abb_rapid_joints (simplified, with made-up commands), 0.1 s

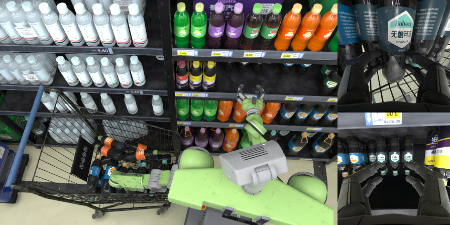R joints -36 -32 86 78 -7 -71 -49, 577 36 1187, 95 19 -25, -19 98 1, 60, tips 18 -38 146, 18 38 146, -18 37 146, -18 -37 146. L joints 93 21 8 34 37 -105 41, 79 530 599, 8 -39 -92, 18 -90 40, 56, tips 19 37 146, 18 -35 146, -18 -35 146, -18 37 146. Torso joints 698. Base. Camera -257 151 2432, 44 17 -88, 27 -96 -5
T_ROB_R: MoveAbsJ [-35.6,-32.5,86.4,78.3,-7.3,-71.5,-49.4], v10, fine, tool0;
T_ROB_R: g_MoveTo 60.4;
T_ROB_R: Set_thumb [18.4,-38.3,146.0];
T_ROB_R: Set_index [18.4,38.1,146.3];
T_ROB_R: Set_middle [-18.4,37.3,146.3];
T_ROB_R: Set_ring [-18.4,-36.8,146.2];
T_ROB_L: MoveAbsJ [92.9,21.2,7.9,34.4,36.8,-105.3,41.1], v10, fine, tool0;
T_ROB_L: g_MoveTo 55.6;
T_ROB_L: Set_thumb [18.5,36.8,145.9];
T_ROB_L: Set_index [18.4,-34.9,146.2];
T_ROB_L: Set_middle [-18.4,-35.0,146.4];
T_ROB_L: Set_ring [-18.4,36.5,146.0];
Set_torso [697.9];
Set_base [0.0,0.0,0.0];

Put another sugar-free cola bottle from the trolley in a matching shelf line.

T_ROB_R: MoveAbsJ [-35.5,-32.5,86.4,78.3,-7.3,-71.5,-49.4], v10, fine, tool0;
T_ROB_R: g_MoveTo 59.9;
T_ROB_R: Set_thumb [18.4,-38.1,145.9];
T_ROB_R: Set_index [18.4,38.2,146.2];
T_ROB_R: Set_middle [-18.4,37.6,146.3];
T_ROB_R: Set_ring [-18.4,-37.3,146.2];
T_ROB_L: MoveAbsJ [92.8,19.2,10.2,36.0,38.0,-108.1,42.7], v100, fine, tool0;
T_ROB_L: g_MoveTo 40.5;
T_ROB_L: Set_thumb [18.5,1.0,133.7];
T_ROB_L: Set_index [18.4,15.0,123.5];
T_ROB_L: Set_middle [-18.4,14.8,123.6];
T_ROB_L: Set_ring [-18.4,-14.7,123.5];
